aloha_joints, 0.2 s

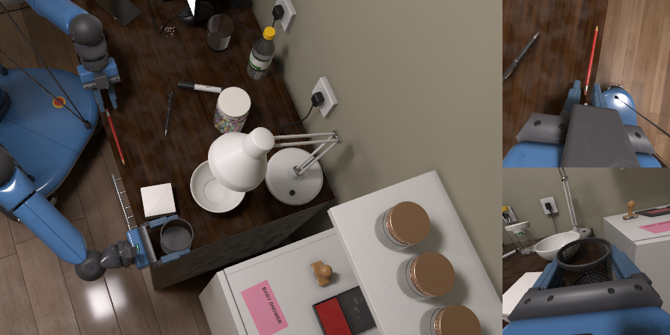R joints 18 36 34 97 -64 70, 743 -223 73, 71 70 -5, 70 -71 0, 81. L joints -25 -8 128 10 -91 -18, 411 21 62, 35 -36 -87, -71 -70 0, 23. Torso joints 580. Camera 820 -470 1384, 1 35 -94, 91 39 16
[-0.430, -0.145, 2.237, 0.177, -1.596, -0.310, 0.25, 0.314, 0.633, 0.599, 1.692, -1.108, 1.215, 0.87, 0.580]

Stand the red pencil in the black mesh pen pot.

[-0.457, -0.095, 2.212, 0.165, -1.618, -0.283, 0.38, 0.314, 0.635, 0.592, 1.694, -1.109, 1.210, 0.80, 0.580]
